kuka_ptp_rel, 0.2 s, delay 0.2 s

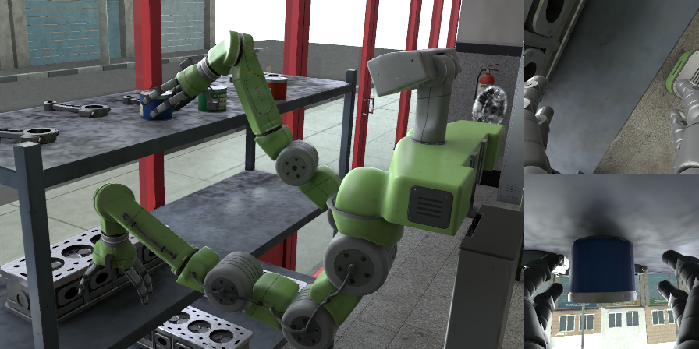R joints -17 69 48 39 126 128 48, 715 -38 1592, 80 11 -59, -13 99 0, 105, tips 19 -61 147, 18 60 147, -18 60 147, -18 -64 147. L joints 7 28 63 29 137 141 148, 657 219 1197, 19 -17 -97, -90 -43 -11, 126, tips 18 74 147, 18 -74 147, -18 -74 147, -18 74 147. Torso joints 847. Camera -185 1065 1861, 46 -83 -31, -87 -49 3

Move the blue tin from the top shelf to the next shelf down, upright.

R: PTP_REL {A1 0.98, A2 6.43, A3 -5.02, A4 -4.94, A5 1.37, A6 0.09, A7 -0.37}
R: GRIP(95.9)
R: SET_thumb({thumb_x 0.0, thumb_y 2.3, thumb_z 0.0})
R: SET_index({index_x 0.0, index_y -2.5, index_z 0.0})
R: SET_middle({middle_x 0.0, middle_y -3.0, middle_z -0.1})
R: SET_ring({ring_x 0.0, ring_y 1.5, ring_z 0.1})
L: PTP_REL {A1 0.01, A2 -0.06, A3 0.08, A4 0.02, A5 -0.02, A6 0.04, A7 -0.04}
